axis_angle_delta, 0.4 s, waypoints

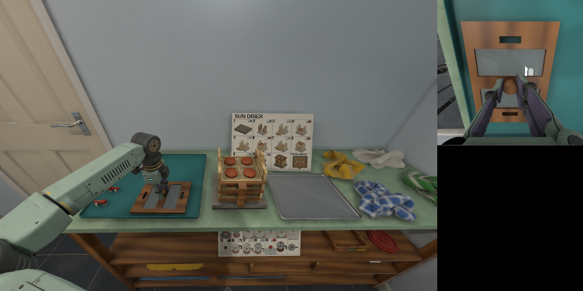R 660 230 35, 0 0 -100, 100 -3 0, 24. Base. Camera 245 -2 541, 84 -2 -55, -2 -100 0

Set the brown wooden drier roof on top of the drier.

position: 0.5 -6.2 13.8; rotation: 0.18 0.64 0.75 0.6; gripper: 0.0
base: 0.0 0.0 0.0
